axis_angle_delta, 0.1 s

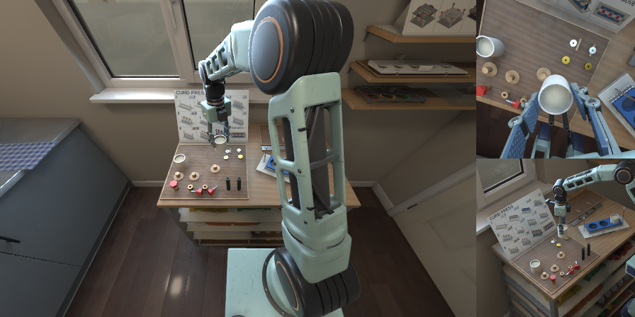R 516 219 1089, 1 0 -100, 59 -81 0, 57. Base. Camera -2 136 1561, 65 0 -76, 1 -100 0

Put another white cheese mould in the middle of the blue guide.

position: -0.5 -5.1 1.9; rotation: -0.79 0.59 -0.18 0.4; gripper: 4.9
base: 0.0 0.0 0.0
